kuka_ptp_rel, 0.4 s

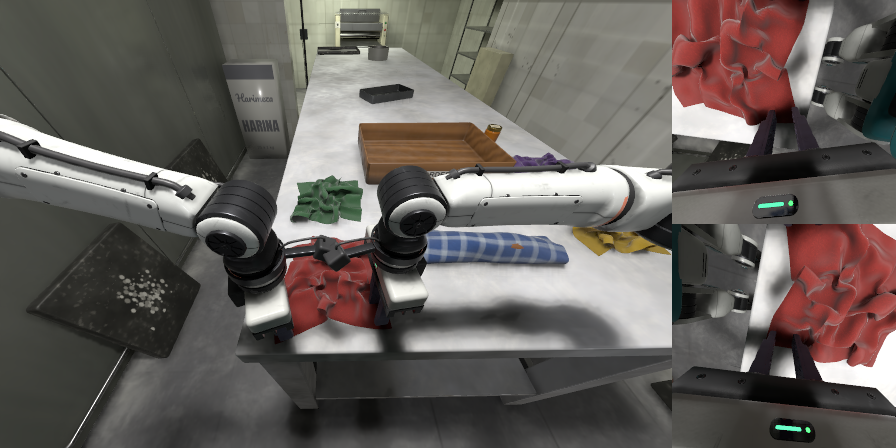R joints 89 30 -91 122 89 -90 -7, 339 -81 17, 0 0 -100, 99 15 0, 30. L joints 108 31 -109 129 97 -73 23, 312 94 17, 0 0 -100, -95 -31 0, 30. Torso joints 397. Base. Head 0 45. Camera 151 0 429, 71 0 -71, 0 -100 0

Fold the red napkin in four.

R: PTP_REL {A1 -0.64, A2 -0.02, A3 -0.53, A4 -0.14, A5 -0.88, A6 0.43, A7 -0.09}
L: PTP_REL {A1 -0.29, A2 -0.05, A3 -0.22, A4 -0.09, A5 -0.37, A6 0.16, A7 0.01}
